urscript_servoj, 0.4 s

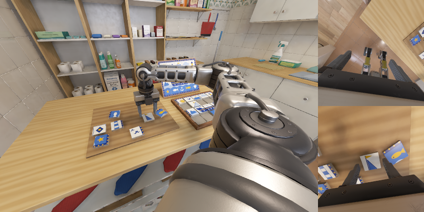R joints 87 75 -87 107 -90 90 63, 403 -366 43, 0 0 -100, -52 -86 -1, 66. L joints 128 39 -98 104 -57 98 -115, 377 145 246, 0 0 -100, 0 -100 0, 110. Torso joints 380. Base. Head -52 36. Camera 94 -69 389, 50 -64 -58, -78 -62 0
servoj([1.5267, 1.3027, -1.5257, 1.8664, -1.5787, 1.5720, 1.1068]) # right
rq_move(102) # right
servoj([2.2402, 0.6844, -1.7175, 1.8188, -1.0025, 1.7178, -2.0020]) # left
rq_move(0) # left
set_torso([0.380])
set_base([0.000, 0.000, 0.0000])
set_head([-0.9023, 0.6212])

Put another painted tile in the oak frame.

servoj([1.5458, 1.2995, -1.6112, 1.8636, -1.5910, 1.5098, 1.1090]) # right
rq_move(151) # right
servoj([2.2406, 0.6826, -1.7171, 1.8161, -1.0016, 1.7191, -2.0027]) # left
